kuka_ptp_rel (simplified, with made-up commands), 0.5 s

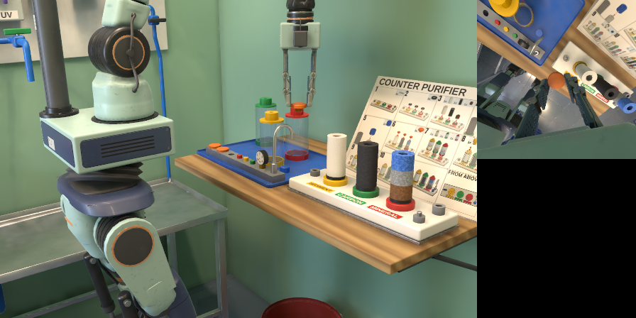R joints -2 18 -20 112 7 52 -73, 443 -116 244, -2 0 -100, 78 -63 -1, 38. Torso joints 428. Base. Camera -385 -1095 479, 52 80 -29, 83 -56 -3

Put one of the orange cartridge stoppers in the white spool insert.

PTP_REL {A1 8.71, A2 11.24, A3 -1.36, A4 -11.59, A5 5.24, A6 1.30, A7 -11.48}
GRIP(28.2)
